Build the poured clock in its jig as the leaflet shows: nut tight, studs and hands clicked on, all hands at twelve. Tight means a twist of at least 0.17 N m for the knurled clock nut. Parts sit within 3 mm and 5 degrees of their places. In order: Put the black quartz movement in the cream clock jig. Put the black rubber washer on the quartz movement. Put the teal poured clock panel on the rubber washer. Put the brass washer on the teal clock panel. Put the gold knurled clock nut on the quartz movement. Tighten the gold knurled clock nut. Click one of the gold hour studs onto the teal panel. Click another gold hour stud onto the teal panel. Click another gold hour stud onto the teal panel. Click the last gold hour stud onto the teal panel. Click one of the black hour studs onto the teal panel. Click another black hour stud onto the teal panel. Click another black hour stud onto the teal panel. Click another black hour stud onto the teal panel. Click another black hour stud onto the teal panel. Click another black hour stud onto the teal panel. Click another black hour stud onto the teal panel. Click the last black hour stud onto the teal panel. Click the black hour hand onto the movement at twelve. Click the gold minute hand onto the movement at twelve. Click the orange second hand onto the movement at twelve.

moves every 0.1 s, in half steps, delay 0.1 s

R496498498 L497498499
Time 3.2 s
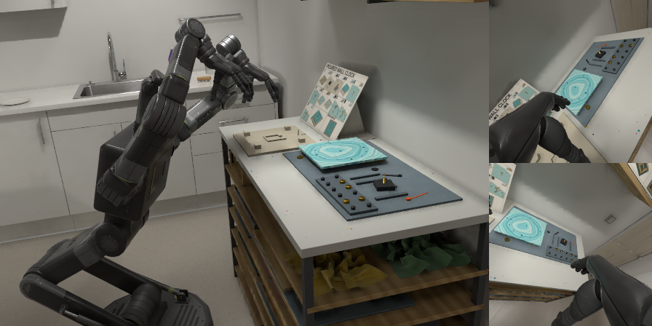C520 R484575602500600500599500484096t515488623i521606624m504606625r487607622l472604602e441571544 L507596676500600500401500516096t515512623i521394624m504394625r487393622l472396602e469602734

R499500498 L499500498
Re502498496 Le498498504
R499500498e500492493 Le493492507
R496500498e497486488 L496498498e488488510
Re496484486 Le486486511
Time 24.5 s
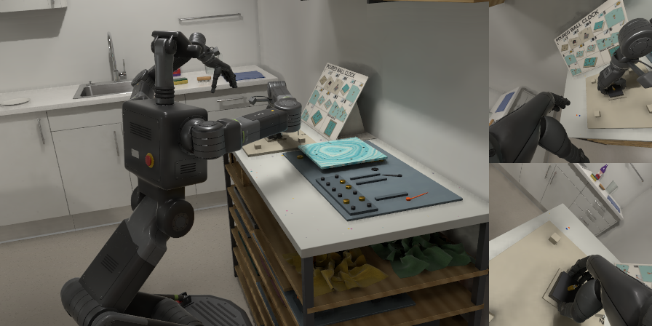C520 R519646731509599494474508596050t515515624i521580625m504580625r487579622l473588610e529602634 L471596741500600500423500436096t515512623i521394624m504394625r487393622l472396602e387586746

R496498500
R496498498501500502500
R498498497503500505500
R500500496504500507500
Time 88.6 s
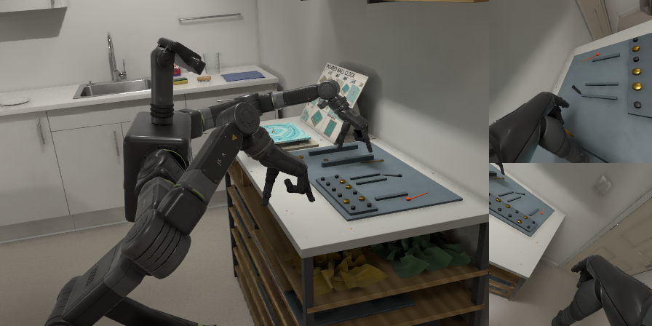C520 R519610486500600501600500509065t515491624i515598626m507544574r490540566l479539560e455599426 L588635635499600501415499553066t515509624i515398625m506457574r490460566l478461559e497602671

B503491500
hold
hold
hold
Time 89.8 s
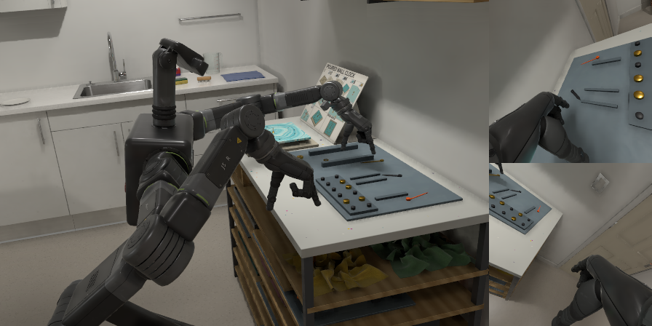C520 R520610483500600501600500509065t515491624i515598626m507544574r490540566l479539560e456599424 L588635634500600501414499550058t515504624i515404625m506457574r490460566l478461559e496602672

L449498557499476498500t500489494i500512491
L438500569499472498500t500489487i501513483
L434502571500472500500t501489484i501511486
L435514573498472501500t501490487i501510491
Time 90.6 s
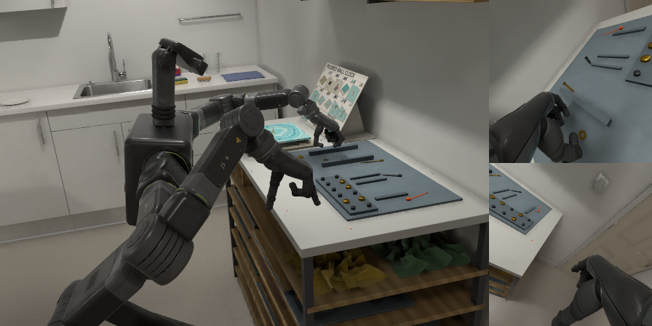C520 R520610483500600501600500509065t515491624i515599626m507544574r490540566l479539560e456599424 L566644658501600500402501518018t517477607i517430608m506457574r490460566l478461559e471604690

L494542506t500501500
L498520501t500499500i500501500
Lt500497500
Lt500499499i500502499
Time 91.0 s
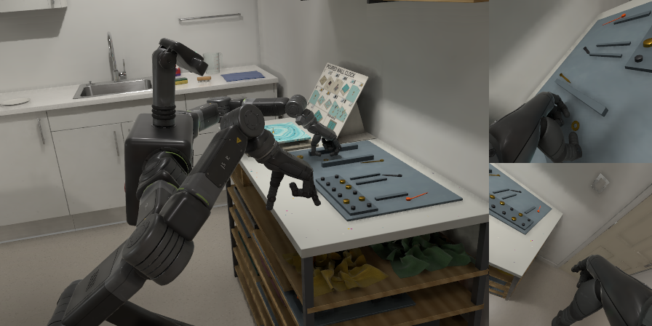C520 R520610483500600501600500509065t515491624i515599626m507544574r490540566l479539560e456599424 L565651660501600500401501516017t517477607i517432608m506457574r490460566l478461559e468607692

Lt501495498i501506498m500500498r500499498l501499498
Lt500499499i500501499m500499500r500499500l501500500
Li500498500r500500501
L502498499t500501501i499497501m500500501
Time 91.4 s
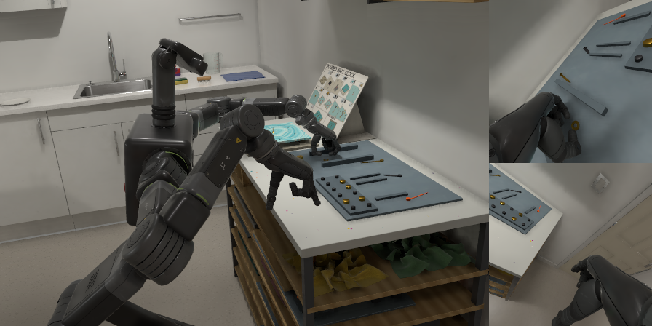C520 R520610483500600501600500509065t515491624i515599626m507544574r490540566l479539560e456599424 L565651660501600500401501516012t517473605i518435607m506456573r490459565l479461559e468607692

Lt500500501l500500501
hold
hold
hold
L500512500
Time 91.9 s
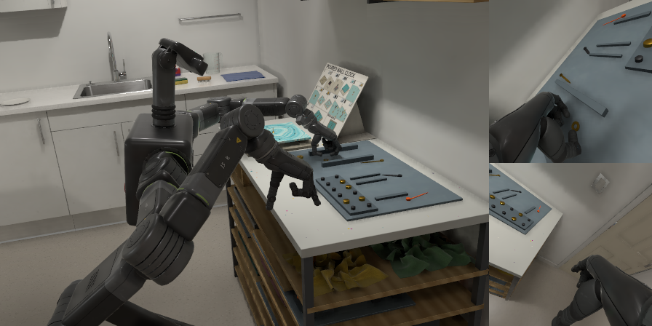C520 R520610483500600501600500509065t515491624i515599626m507544574r490540566l479539560e456599424 L565651660501600500401501516014t517474607i517433608m506457574r490460566l479461560e468607691

L501524502
L499526503
L498516501
hold
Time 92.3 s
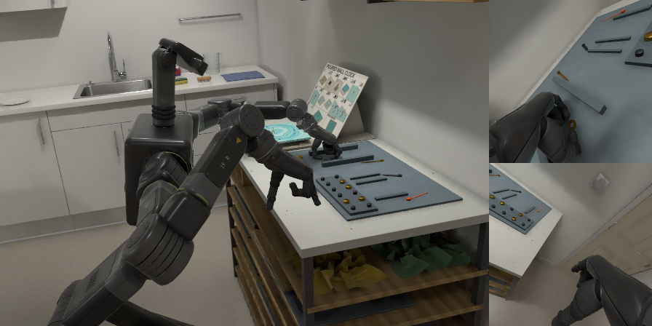C520 R520610483500600501600500509065t515491624i515599626m507544574r490540566l479539560e456599424 L566655660501600500401501516014t517474606i517433607m506457574r490460566l479461560e468608691

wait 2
Lt501497500i500502500
Lt501495500i501504500
hold
Li500504500
Li500504500
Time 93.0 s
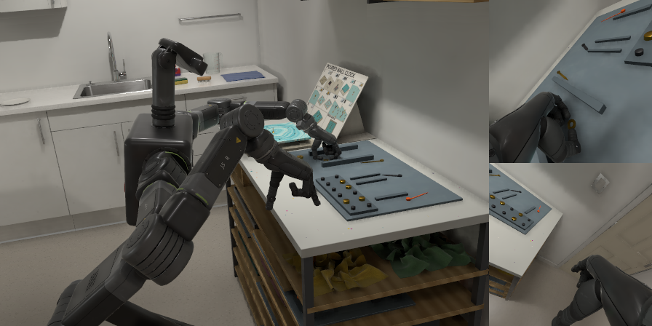C520 R520610483500600501600500509065t515491624i515599626m507544574r490540566l479539560e456599424 L565655660501600500401501516010t517471606i518435607m506457574r490460566l479461560e468608691

Li500504500
Lt500497500i500504500
Lt500497500i500504500
Lt500499500i500500501
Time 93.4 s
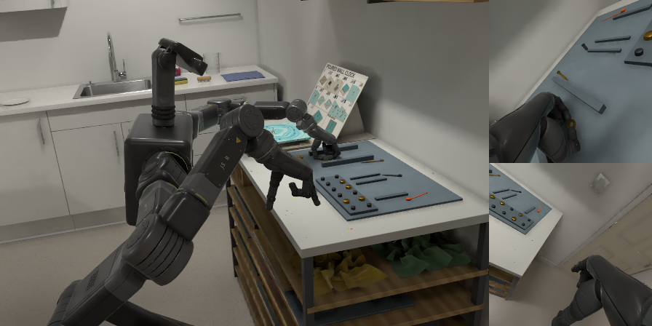C520 R520610483500600501600500509065t515491624i515599626m507544574r490540566l479539560e456599424 L565655660501600500401501516006t517470606i518439607m506457574r490460566l479461560e468608691

L500504500t500498499i500502499m500500499r500500498l500500499
Lt501497498i501503498m500500497r500500497l501500497
L500500500
L500498500t500496498i501505498m500500497r500500497l501500497
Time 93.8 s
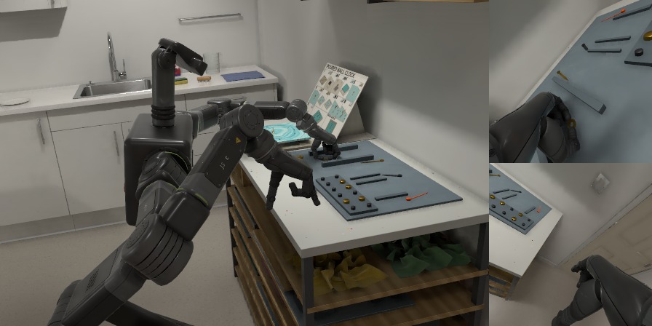C520 R520610483500600501600500509065t515491624i515599626m507544574r490540566l479539560e456599424 L565655660501600500401501516006t518469606i518439607m506457572r490460564l479461558e468608691

L500490500m500500497r500500497l500500497
L500484500
L500480500m500500497r500500497l500499498
L500480500t500497498i501504498m500500497l500499498
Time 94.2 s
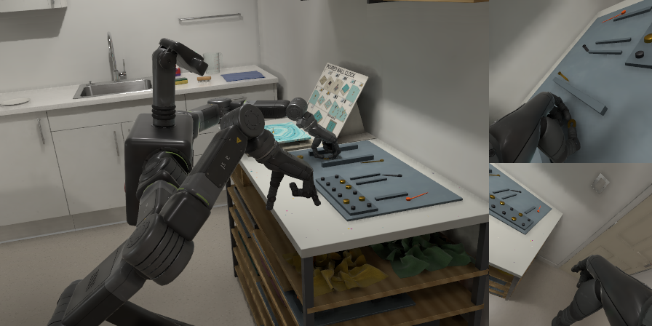C520 R520610483500600501600500509065t515491624i515599626m507544574r490540566l479539560e456599424 L566654660501600500401501516006t518469607i518439608m506457569r490460561l479461555e468608691

L497478499t499498499i500503499m500499498r500499498l500499499
L497476499r500498499l500499500
L500482500m500500501r500499500
L500492500i501504498
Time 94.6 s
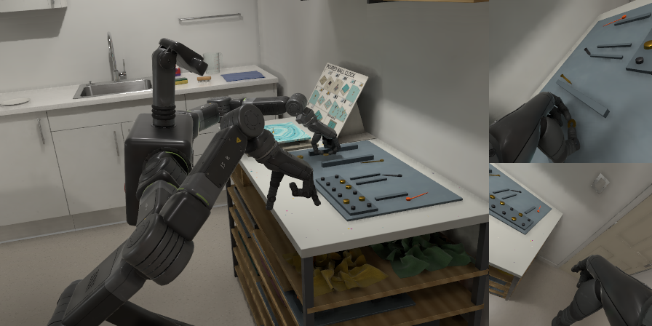C520 R520610483500600501600500509065t515491624i515599626m507544574r490540566l479539560e456599424 L566649660501600500401501516006t518468607i518439608m506456566r490459559l478460554e468607691

hold
hold
hold
L494484506500498500500
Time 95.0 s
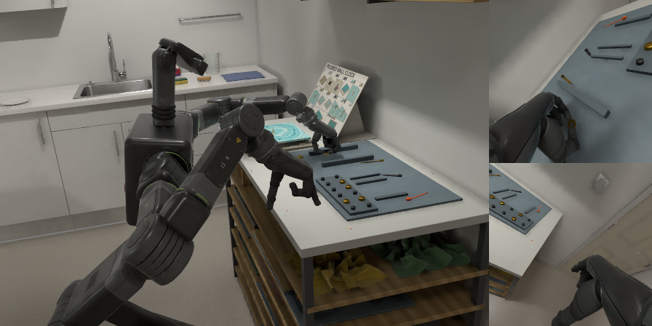C520 R520610483500600501600500509065t515491624i515599626m507544574r490540566l479539560e456599424 L566649660501600500401501516006t517469607i518439608m506456567r490459560l478459554e468607691

L490466514
L479448530500494500500
L468442547500490500500
L459450565500486500500
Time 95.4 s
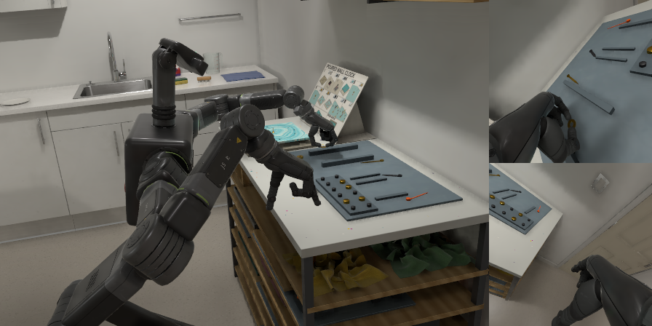C520 R520610483500600501600500509065t515491624i515599626m507544574r490540566l479539560e456599424 L563641664501600500401501513006t517469607i518439608m506456567r490459560l478459554e466605692

L449468576500484500500
L445484584500482500500
L444494586500482500500
L444500586499482503500
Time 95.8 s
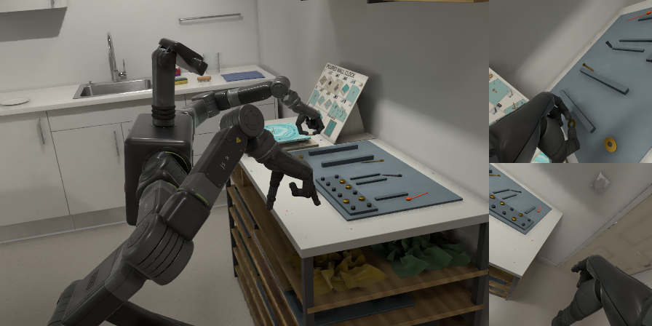C520 R520610483500600501600500509065t515491624i515599626m507544574r490540566l479539560e456599424 L552636681501600500400501501006t517469607i518439608m506456567r490459560l478459554e454603696

L444498586499482503500
L444498586501482502500
L444498586500482500500
L444500586500482500500
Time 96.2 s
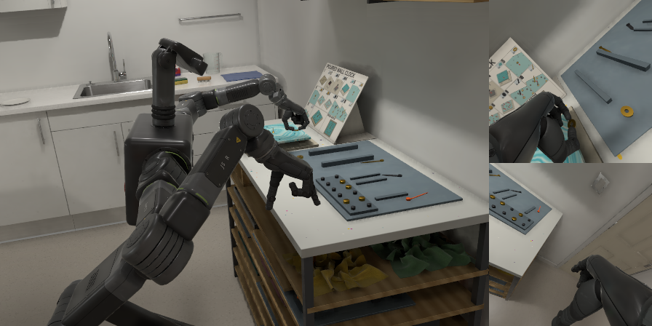C520 R520610483500600501600500509065t515491624i515599626m507544574r490540566l479539560e456599424 L539636702500600500401500486006t517469607i518439608m506456567r490459560l478459554e438602699

L444500586500482500500
L444500586501482502500
L446500585500482500500
L450504580502482499500
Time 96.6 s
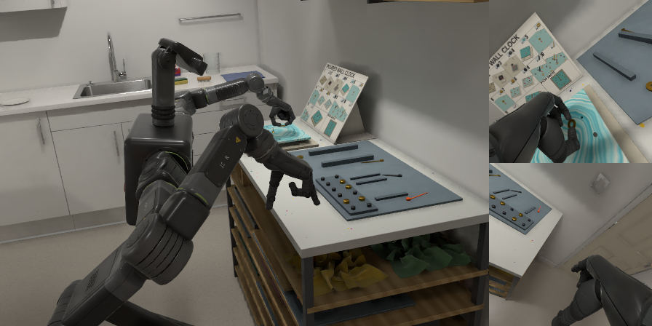C520 R520610483500600501600500509065t515491624i515599626m507544574r490540566l479539560e456599424 L527636720500600500404500473006t517469607i518439608m506456567r490459560l478459554e428601698

L454512573502484499500
L468520550501490502500e480504499
L482522528501494502500e489508502
L497512509
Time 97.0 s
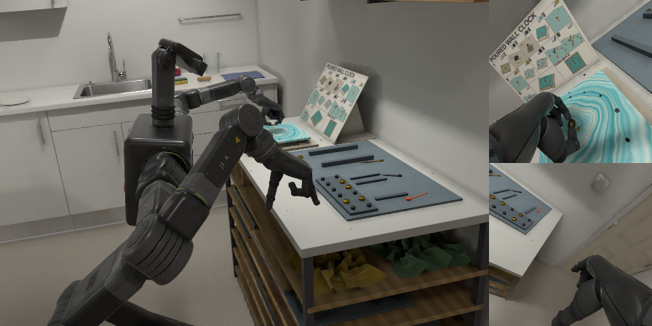C520 R520610483500600501600500509065t515491624i515599626m507544574r490540566l479539560e456599424 L520639731500600500406500465006t517469607i518439608m506456567r490459560l478459554e424600698

L498502501
hold
hold
L502498499
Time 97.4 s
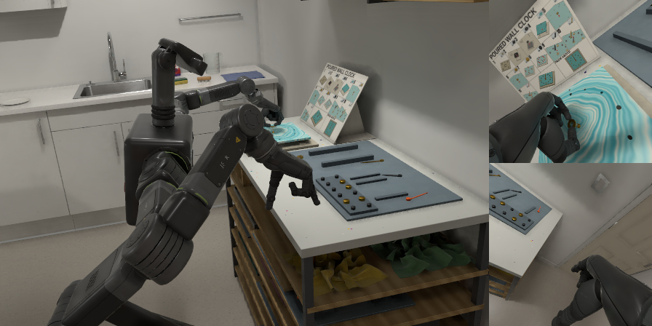C520 R520610483500600501600500509065t515491624i515599626m507544574r490540566l479539560e456599424 L519641732500600500407500464006t517469607i518439608m506456567r490459560l478459554e424601698

hold
L503502498
L504506500
L504510500
L503512498
L502512499
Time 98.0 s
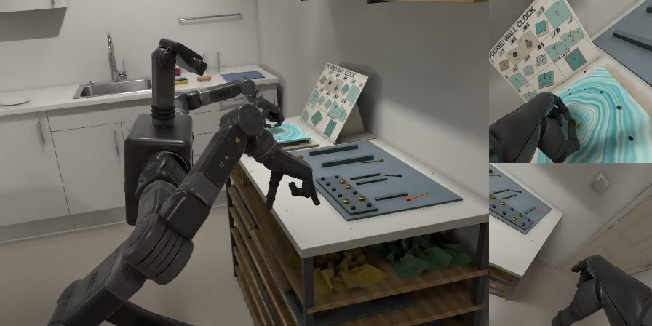C520 R520610483500600501600500509065t515491624i515599626m507544574r490540566l479539560e456599424 L520642732500600500407500464006t517469607i518439608m506456567r490459560l478459554e424601698

L502512499
L502512499
L501512497
L499512498
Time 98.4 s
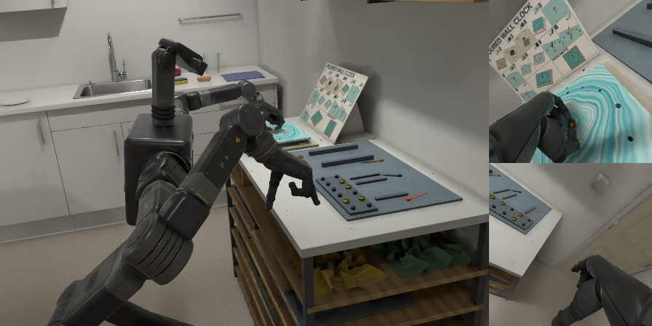C520 R520610483500600501600500509065t515491624i515599626m507544574r490540566l479539560e456599424 L520645732500600500407500464006t517469607i518439608m506456567r490459560l478459554e424601698

L500512500
L502510499
hold
hold
